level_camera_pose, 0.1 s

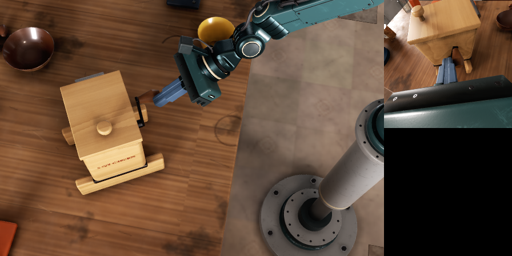R -56 882 456, -77 58 -27, -33 0 94, 0. Camera 1084, 1 91 41, 100 -1 0
R486720364423558473467500594000

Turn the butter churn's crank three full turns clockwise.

R481726377423557473467500594001
